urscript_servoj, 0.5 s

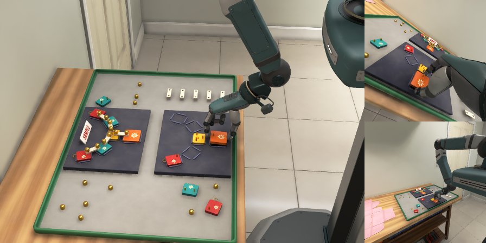R joints -6 74 135 -72 14, 392 60 44, 11 15 -98, 99 -8 10, 27, tips 15 18 124, 15 74 126, 6 45 64. Torso joints 875. Base. Camera 392 1045 945, 8 -75 -66, -100 -10 -1
servoj([-0.1117, 1.2991, 2.3502, -1.2646, 0.2385])
rq_move(183)
set_thumb([0.015, 0.018, 0.124])
set_index([0.015, 0.074, 0.126])
set_middle([0.006, 0.045, 0.064])
set_torso([0.875])
set_base([0.000, 0.000, 0.0000])

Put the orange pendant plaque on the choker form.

servoj([-0.1133, 1.3007, 2.3316, -1.2334, 0.1754])
rq_move(223)
set_thumb([0.015, 0.024, 0.124])
set_index([0.015, 0.068, 0.124])
set_middle([0.006, 0.044, 0.067])
